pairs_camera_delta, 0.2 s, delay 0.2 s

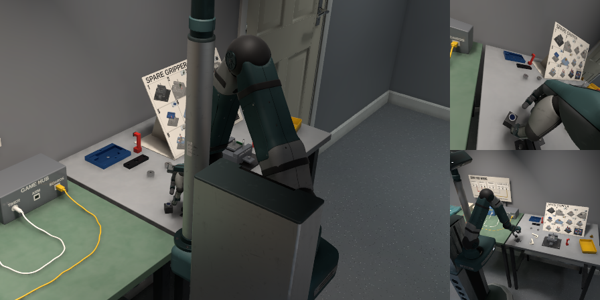R -152 135 1715, -33 85 41, -21 -49 85, 24, tips 15 20 125, 15 73 125, 6 43 74. Base. Camera 1017, 6 -87 -49

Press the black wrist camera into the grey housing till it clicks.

position x=-2 y=+5 z=+0 rotation rx=+0.0 ry=-0.2 rz=-0.1 grip=+1 thumb thumb_x=+0 thumb_y=+0 thumb_z=+0 index index_x=-1 index_y=+0 index_z=+0 middle middle_x=+0 middle_y=+0 middle_z=+0 | base forward=+0 left=+0 turn_left=+0.0
